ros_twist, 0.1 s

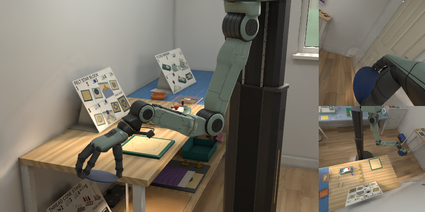R 718 -160 124, 26 -6 -96, 92 -30 27, 115, tips 19 -16 146, 27 125 149, 5 128 149, -16 122 145. Base. Camera 1577 790 746, -75 -60 -29, -63 78 0

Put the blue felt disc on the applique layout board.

twist: {linear: {x: -0.058, y: -0.046, z: 0.008}, angular: {x: -0.01, y: -0.13, z: -0.17}}
gripper: {position: 0.108}
thumb: {thumb_x: 0.000, thumb_y: 0.000, thumb_z: 0.000}
index: {index_x: 0.000, index_y: 0.000, index_z: 0.000}
middle: {middle_x: 0.000, middle_y: 0.000, middle_z: 0.000}
ring: {ring_x: 0.000, ring_y: 0.000, ring_z: 0.000}
cmd_vel: {linear: {x: 0.000, y: 0.000}, angular: {z: 0.00}}
